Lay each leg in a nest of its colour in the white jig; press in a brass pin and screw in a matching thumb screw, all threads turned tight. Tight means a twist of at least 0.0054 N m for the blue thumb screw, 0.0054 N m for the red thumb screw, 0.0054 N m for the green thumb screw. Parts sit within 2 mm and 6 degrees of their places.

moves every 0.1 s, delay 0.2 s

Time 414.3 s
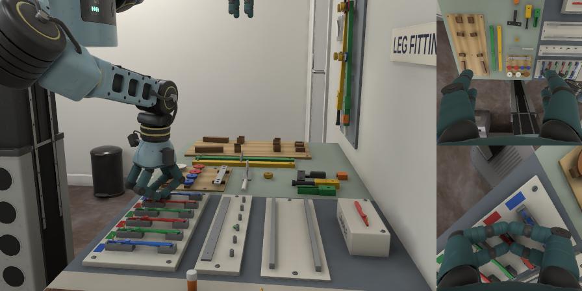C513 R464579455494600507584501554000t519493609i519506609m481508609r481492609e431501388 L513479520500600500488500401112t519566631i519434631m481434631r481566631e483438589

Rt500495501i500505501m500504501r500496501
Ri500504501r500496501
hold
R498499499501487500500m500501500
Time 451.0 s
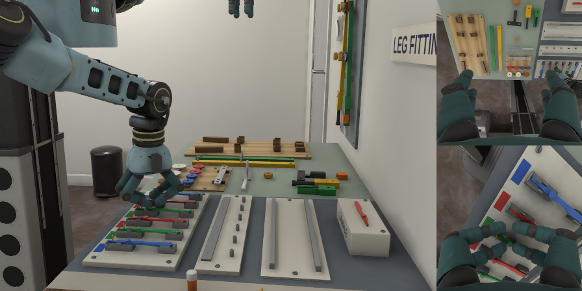C513 R463578443495600507578500562008t519488609i519512609m481512609r481488609e425494382 L513479520500600500488500401112t519566631i519434631m481434631r481566631e483438588

R496499489500425501500e511491499
R499500489500425500500
R501501488500425500500
R503502489500425500500
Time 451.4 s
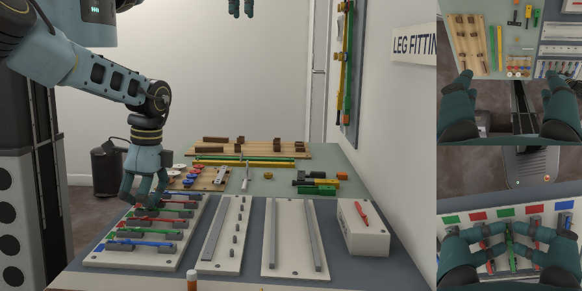C513 R461578439491600500503500600008t519488609i519512609m481512609r481488609e428490381 L513479519500600500488500401112t519566631i519434631m481434631r481566631e483438589

R505502491499429500500t500505499i500495500m500495500r500505500
R504501494499450500500
R502500497499473500500t500505500i500495500
Rt500505500i500495500m500495500r500505500
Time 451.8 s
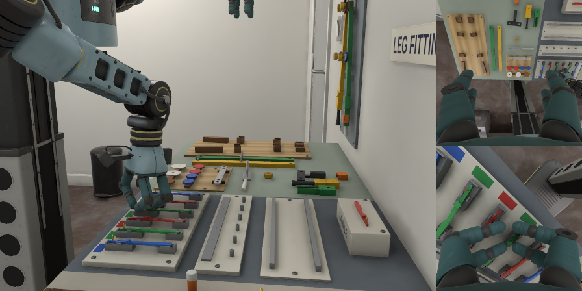C513 R462578436494600494427500568004t519490609i519510609m481510609r481490609e430489381 L513479519500600500488500401112t519566631i519434631m481434631r481566631e483438589

Rt500501500i500498499m500498499r500502499
Rt500500499i500499498m500498498r500502498
R499501501500504500500
R497500504500525500500
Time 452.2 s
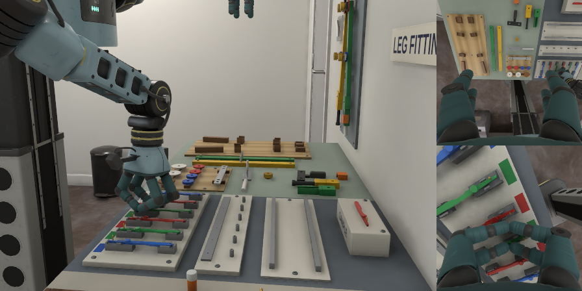C513 R463578435495600493418500557000t519494609i519507610m481508610r481492610e430489381 L513479520500600500488500401112t519566631i519434631m481434631r481566631e483438589

R494500507500548500500
R493500510500565500500
R494500511500572500500e495505501
R497500512500574500500
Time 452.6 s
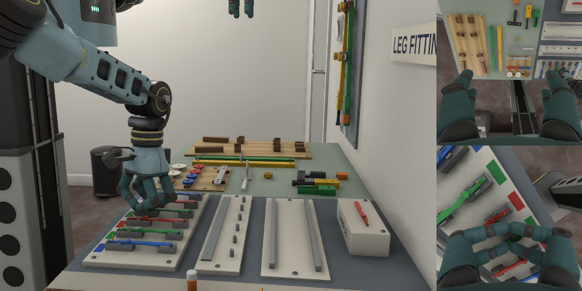C513 R462578436493600495441500581000t519493608i519507608m481508609r481492609e429490381 L513479519500600500488500401112t519566631i519434631m481434631r481566631e483438589

R499500512500575500500
R502500512500575500500
R504500511500575500500
R507500510500575500500
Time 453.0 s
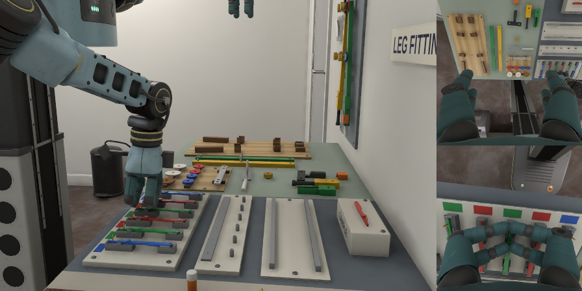C513 R461578440491600502523500597000t519493608i519507608m481508609r481492609e427492382 L513479520500600500488500401112t519566631i519434631m481434631r481566631e483438589

R508500508500571499500
R506500505500551499500t500499500i500501500m500499499r500501499
Rt500497501i500503501m500502500r500498500
Rt500495500i500505500m500504500r500496500
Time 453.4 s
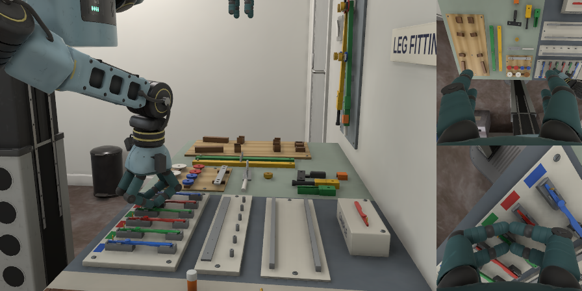C513 R463578444496600507589501547000t519493608i519507608m481508609r481492609e424495383 L513479520500600500488500401112t519566631i519434631m481434631r481566631e483438589

Ri500504501
hold
R499499500500496500500t500499500
R496498499500476500500
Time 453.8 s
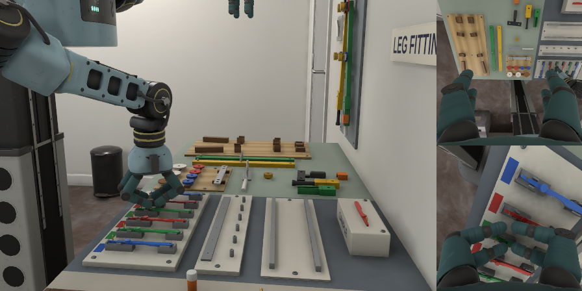C513 R464579444497600508594500533007t519488609i519511609m481511609r481489609e424495383 L513479520500600500488500401112t519566631i519434631m481434631r481566631e483438589

R492497496500452500500
R491497494500435500500e509490496
R491497491500428500500
R494498490500426500500
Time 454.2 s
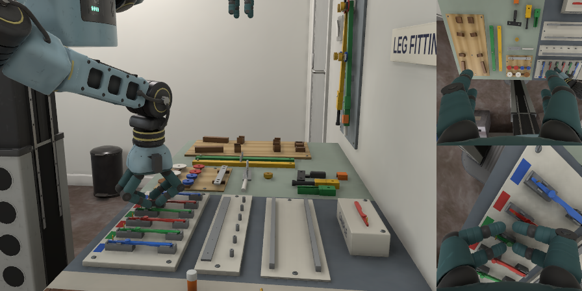C513 R463578443495600507578500562007t519488609i519512609m481512609r481488609e425493382 L513479520500600500488500401112t519566631i519434631m481434631r481566631e483438589

R496499489500425501500
R498500489500425501500
R501501488500425501500
R504502489499425500500
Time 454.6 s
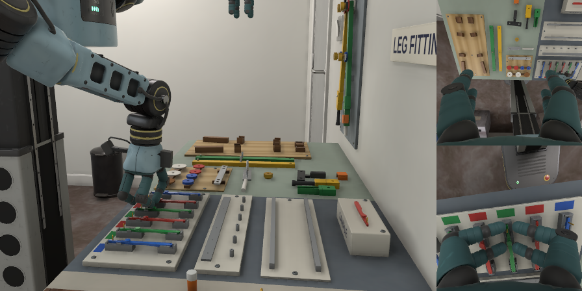C513 R461578439492600501503500600007t519488609i519512609m481512609r481488609e428491381 L513479520500600500488500401112t519566631i519434631m481434631r481566631e483438589

R506502491500429500500
R504501494500450500500
R502500497500473500500
hold
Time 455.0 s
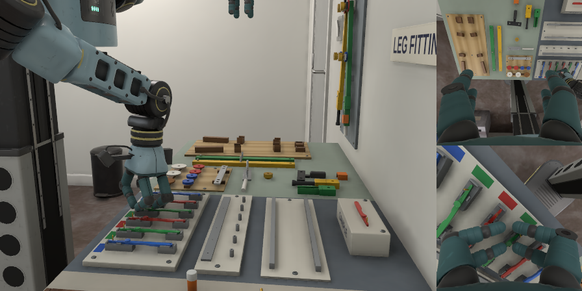C513 R463578435494600494423499564007t519488609i519512609m481512609r481488609e430489381 L513479520500600500488500401112t519566631i519434631m481434631r481566631e483438589

hold
hold
hold
R499500501t500504500i500495499m500495500r500505500
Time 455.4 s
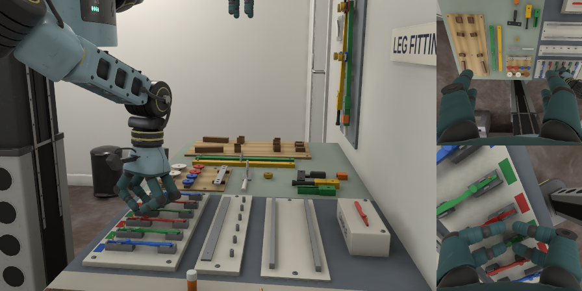C513 R463578435495600493418500557007t519488609i519512609m481512609r481488609e430489381 L513479520500600500488500401112t519566631i519434631m481434631r481566631e483438589

Ri500495499
Rt500505500i500495500
R499500501499504500500t500505500i500495500m500495500r500505500
R496500503500524500500t500499500i500499500m500499500r500501500
R494500506500548500500t500500499i500499498m500498498r500502498e498503501
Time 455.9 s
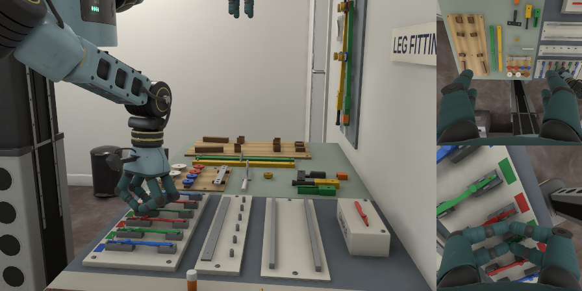C513 R463578435495600493418500558000t519493609i519507609m481508609r481492609e430489381 L513479520500600500488500401112t519566631i519434631m481434631r481566631e483438589

R493500509500565500500i500499498e496505501
R494500511500573500500e495506501
R497500513500574500500
R499500513500575500500
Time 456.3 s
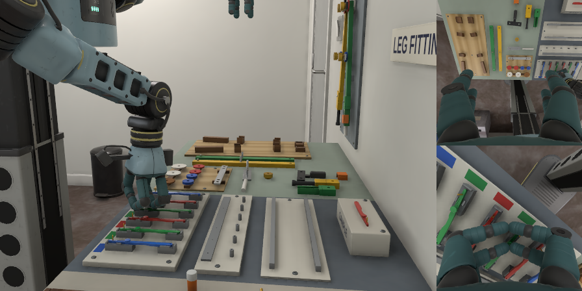C513 R461578438492600497469500595000t519492608i519506608m481508609r481492609e429490381 L513479520500600500488500401112t519566631i519434631m481434631r481566631e483438589

R502500512500575500500
R504500511500575500500
R507500510500575500500
R508500508500571500500
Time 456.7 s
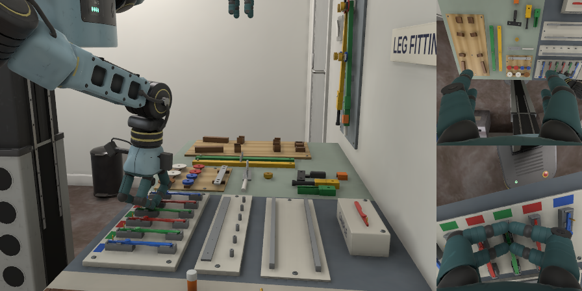C513 R462579442492600504554500584000t519492608i519506608m481508609r481492609e426493382 L513479520500600500488500401112t519566631i519434631m481434631r481566631e483438589

R506499505500550499500t500499500i500501500m500499499r500501499
R503499503500527499500t500497501i500504501m500502500r500498500
Rt500496501i500505501m500504500r500496500
R499500501
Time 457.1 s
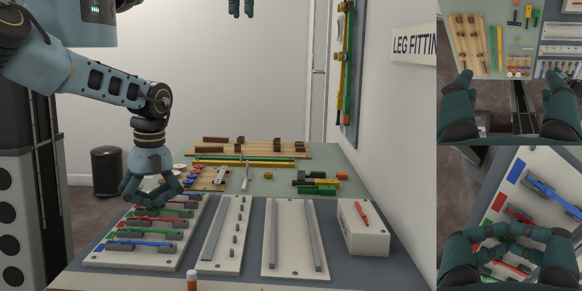C513 R464579444497600508594500535000t519491608i519507608m481508609r481492609e424495382 L513479520500600500488500401112t519566631i519434631m481434631r481566631e483438588

Ri500503500
R498500500500496500500
R496498498500475500500
R493497496500452500500e508492497
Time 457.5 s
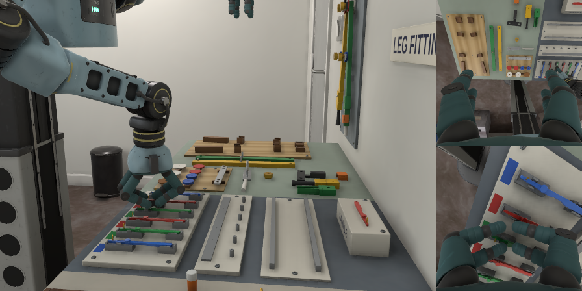C513 R464579444497600508594500534007t519488609i519512609m481512609r481489609e424495382 L513479520500600500488500401112t519566631i519434631m481434631r481566631e483438588

R491497493500435500500e510490497
R492497491500428500500
R493498489500426500500
R495499489499425501500
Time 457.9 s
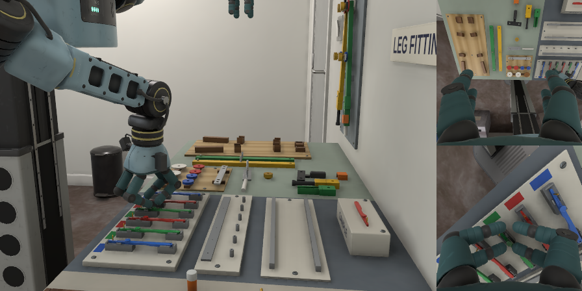C513 R461578442493600504546500589007t519488609i519512609m481512609r481488609e426493381 L513479520500600500488500401112t519566631i519434631m481434631r481566631e483438588

R498500489499425501500
R501501489499425500500
R504502489500425500500
R506502490500429500500t500505500i500495500m500495500r500505500
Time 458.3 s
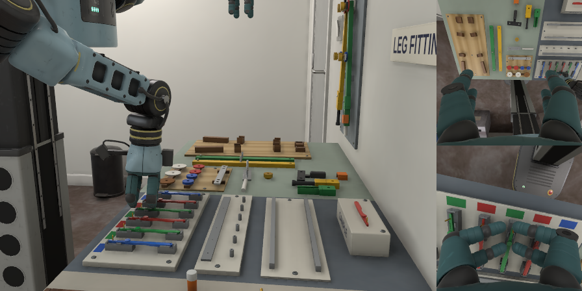C513 R461578438492600497471500596008t519488609i519512609m481512609r481488609e428491381 L513479520500600500488500401112t519566631i519434631m481434631r481566631e483438589

R505501494500450500500
R502500498499473500500t500505500i500495500
Rt500504500i500495500m500495500r500505500
R499500500t500501499i500499499m500498499r500502499
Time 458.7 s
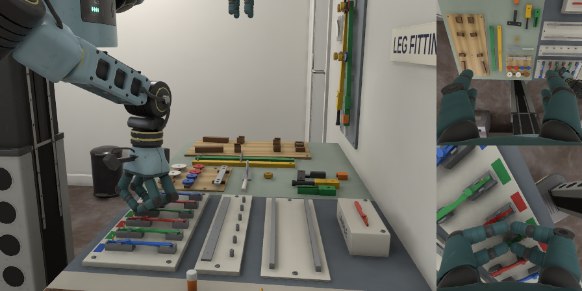C513 R463578435495600493419500559000t519493609i519508609m481508609r481492609e430489381 L513479519500600500488500401112t519566631i519434631m481434631r481566631e483438589

R499500500500500500500i500499498m500498498r500502498
R499501501500504500500
R496500503500525500500t500501499
R494500507500548500500e498503501
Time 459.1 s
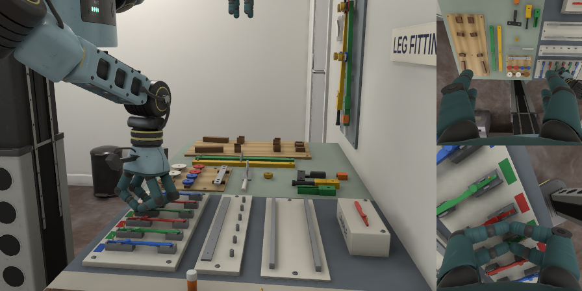C513 R463578435495600493418500558000t519493609i519507608m481508609r481492609e430489381 L513479520500600500488500401112t519566631i519434631m481434631r481566631e483438589

R493500510500565500500e496504501
R494500511500572500500e495505501
R497500512500574500500
R499500512500575500500
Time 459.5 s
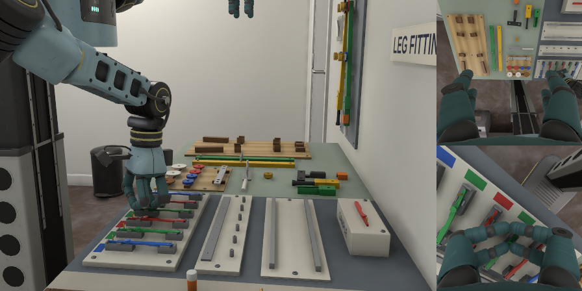C513 R461578438492600497469500595000t519494609i519507608m481508609r481492609e429491381 L513479519500600500488500401112t519566631i519434631m481434631r481566631e483438589

R502500512500575500500
R504500511500575500500
R507500510500575499500
R508500508501571499500
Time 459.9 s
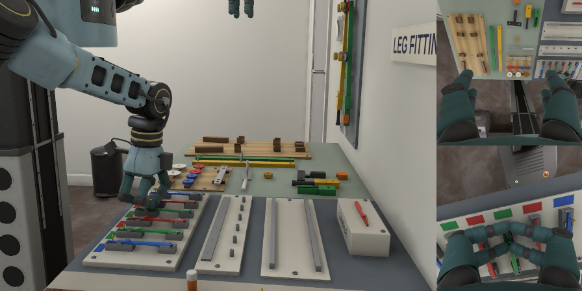C513 R461579442492600504554501584000t519494609i519507608m481508609r481492609e426493382 L513479520500600500488500401112t519566631i519434631m481434631r481566631e483438589

R506500505501551499500t500499500i500501500m500500499r500501499
Rt500496500i500503500m500502500r500498500
Rt500495500i500504501m500504500r500496500
R499499501500502500500i500504501
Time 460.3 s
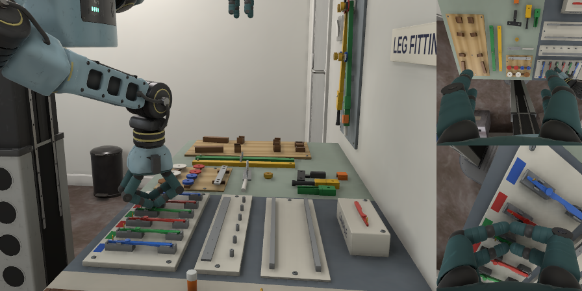C513 R464579444497600508594500535000t519492609i519508608m481508608r481492608e423495382 L513479520500600500488500401112t519566631i519434631m481434631r481566631e483438589

hold
R499499500500496500500t500499500
R496498498500476500500
R493497496500452500500e508493498
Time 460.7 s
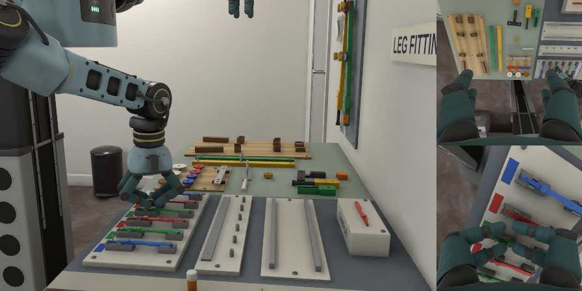C513 R464579444497600508593500536007t519488609i519512609m481512609r481488609e423495382 L513479520500600500488500401112t519566631i519434631m481434631r481566631e483438589

R491497494500435500500e510491497
R491498492500428500500e510491497
R493499490499426500500e509492498
R496499489499425500500
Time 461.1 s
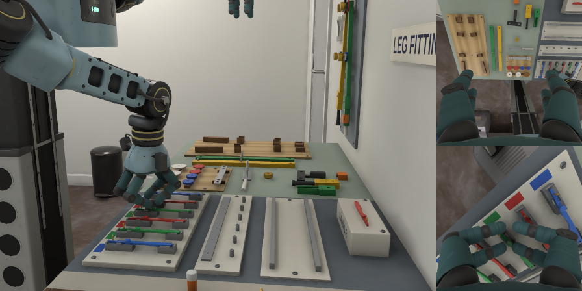C513 R462578442493600505555500584007t519488609i519512609m481512609r481488609e426493381 L513479520500600500488500401112t519566631i519434631m481434631r481566631e483438589

R499500488499425500500
R501501488500425501500
R503502489500425501500
R505502491500429500500
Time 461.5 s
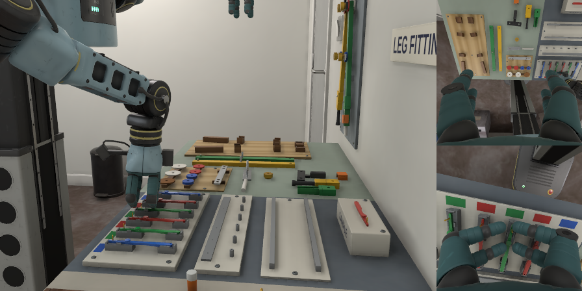C513 R461578438492600497471500596007t519488609i519512609m481512609r481488609e428490381 L513479520500600500488500401112t519566631i519434631m481434631r481566631e483438589

R505501494499450500500
R502500497499473500500
hold
hold
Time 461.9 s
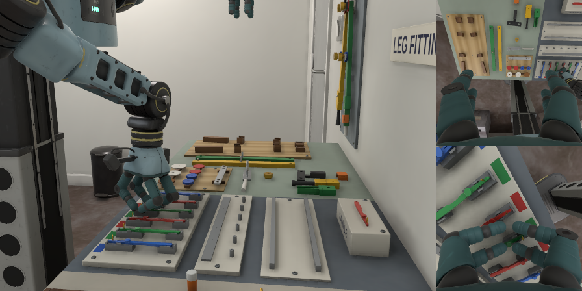C513 R463579435495600493419500559007t519488609i519512609m481512609r481488609e430489381 L513479520500600500488500401112t519566631i519434631m481434631r481566631e483438589

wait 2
R500499501t500505500i500495500m500495500r500505500
hold
Ri500495500
R499500501500504500500t500504500i500495500m500495500r500505500
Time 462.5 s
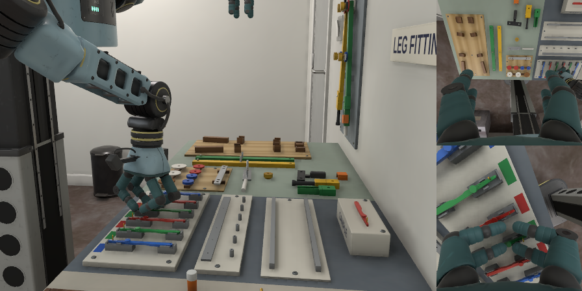C513 R463578435495600492418500557004t519490609i519510609m481510609r481490609e430489381 L513479520500600500488500401112t519566631i519434631m481434631r481566631e483438589

R497500504500524500500t500501500i500498499m500499499r500502499
R494500507500548500500t500502498i500497497m500496497r500504497
R493500510500565500500t500500499i500499498m500498498r500502498
R494500511500572500500e494506501
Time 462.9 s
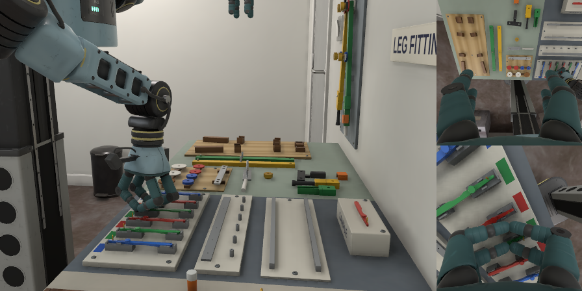C513 R462578436494600493427500568000t519494609i519507610m481508610r481493610e430490381 L513479520500600500488500401112t519566631i519434631m481434631r481566631e483438589

R496500512500574500500e495505501
R499500513500575500500
R502500512500575500500
R504500512500575500500
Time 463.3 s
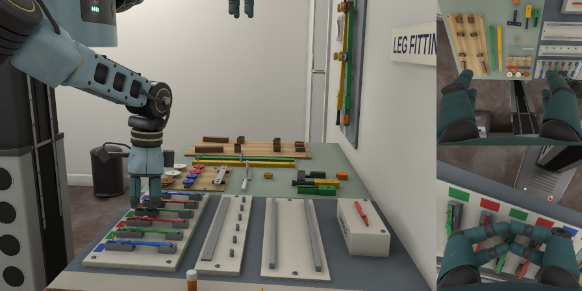C513 R461579439491600500501500600000t519493609i519507609m481508609r481492609e428492382 L513479519500600500488500401112t519566631i519434631m481434631r481566631e483438589

R506500510500575499500
R507500509500571499500
R506500506501550499500t500499500i500500499m500500499r500501499
R503500503501527500500t500497500i500503500m500502499r500498499
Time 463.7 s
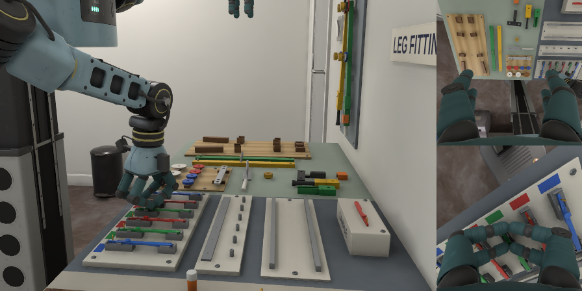C513 R463579443494600506578501562000t519493609i519507609m481508609r481492609e424495382 L513479519500600500488500401112t519566631i519434631m481434631r481566631e483438589

Rt500495500i500505500m500504500r500496500
hold
hold
hold
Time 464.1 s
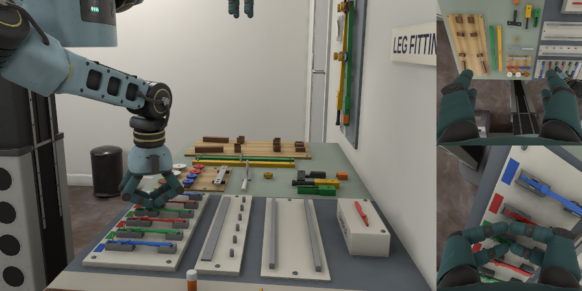C513 R464579444497600509594500533004t519490609i519510609m481510609r481490609e424495383 L513479520500600500488500401112t519566631i519434631m481434631r481566631e483438589

hold
R499499500500496499500
R496498498500476499500
R493497496500452500500
R491497494499435500500e510491497
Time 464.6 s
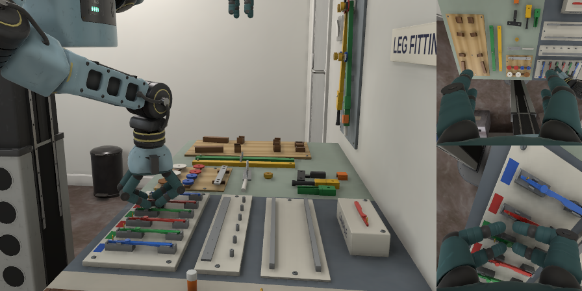C513 R464579444497600509593500536008t519488609i519512609m481512609r481488609e424495382 L513479520500600500488500401112t519566631i519434631m481434631r481566631e483438589

R491497492499428500500
R493498490499426500500
R496499489500425500500
R499500488500425501500
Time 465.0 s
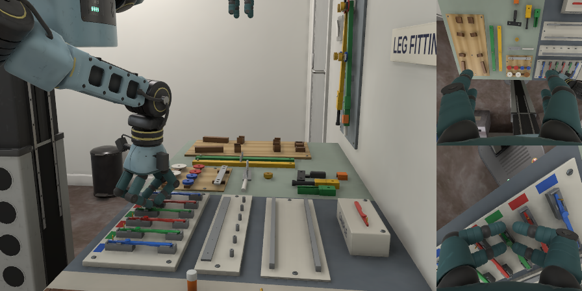C513 R461578442493600504546500589008t519488609i519512609m481512609r481488609e426492381 L513479520500600500488500401112t519566631i519434631m481434631r481566631e483438589

R501501488500425501500
R504501489499425500500
R506502491499429500500t500505500i500495500m500495500r500505500
R504501494500449500500
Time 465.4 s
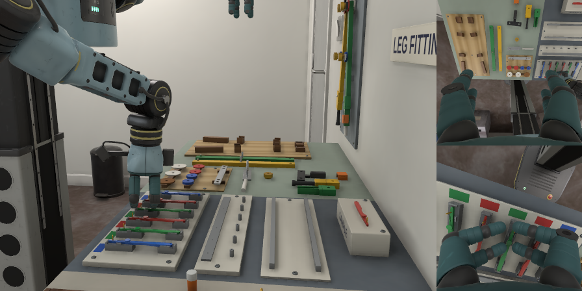C513 R461578437492600497461500592008t519488609i519512609m481512609r481488609e429490381 L513479520500600500488500401112t519566631i519434631m481434631r481566631e483438589

R502500497500473500500m500495500r500505500
R500500499t500505500i500495500m500495500r500505500
Rt500501500i500499500m500498499r500502499
Rt500501499i500497498m500496497r500504497
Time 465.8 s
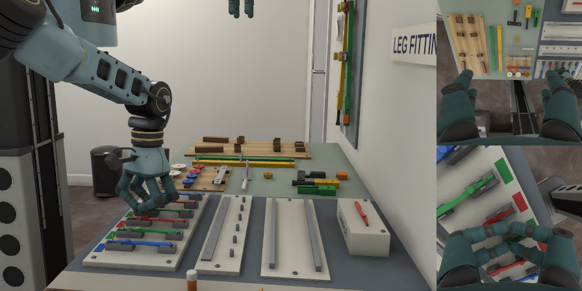C513 R463578435495600493418500558000t519493609i519508609m481508609r481492609e430489381 L513479520500600500488500401112t519566631i519434631m481434631r481566631e483438589

R499500501500504500500t500500499i500499498m500498497r500502497
R496500504500525500500t500500499m500498498
R494500507500548500500e499503501
R493500510500565500500
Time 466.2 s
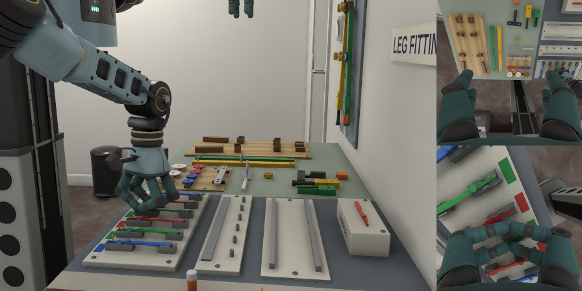C513 R463578436495600494422500563000t519493609i519507608m481508609r481492609e430489381 L513479520500600500488500401112t519566631i519434631m481434631r481566631e483438589

R494500511500572500500
R496500512500574500500
R499499512500571500500
R500499509500551500500t500499500i500501500m500499499r500501499
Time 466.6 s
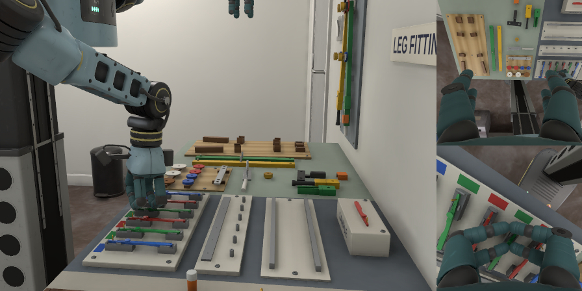C513 R461579439492600498480500598000t519493608i519507608m481508609r481492609e428491381 L513479520500600500488500401112t519566631i519434631m481434631r481566631e483438589

Rt500497501i500503501m500502500r500498500
Rt500495501i500505501m500504500r500496500
hold
R499500500m500503500
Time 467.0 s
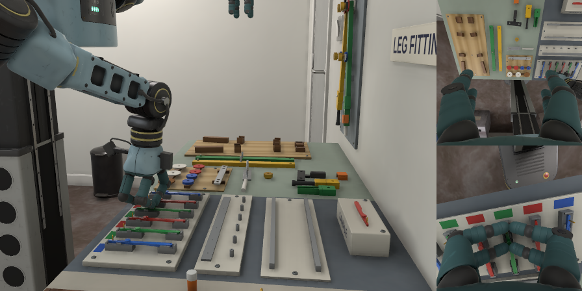C513 R461578441492600503534500594001t519491609i519508609m481508609r481491609e426493382 L513479520500600500488500401112t519566631i519434631m481434631r481566631e483438589

R499500500500500500500
hold
Rt500498500i500502500m500503500r500498500
hold
Rm500502500
hold
